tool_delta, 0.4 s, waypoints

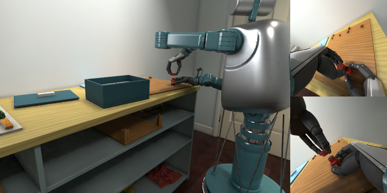R 204 239 1249, -95 24 -17, -17 0 98, 27, tips 15 25 125, 24 67 126, 6 67 125. L 198 176 1247, 0 100 0, 99 0 -13, 21, tips 15 -28 124, 24 -63 126, 7 -64 125. Base. Camera 1068, 1 27 96, 100 -2 0

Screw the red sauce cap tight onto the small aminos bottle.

R500500500500500500497t500503499i500499500m500499500 L501500512500500500485t500496499i499503499m500502499 B500500500
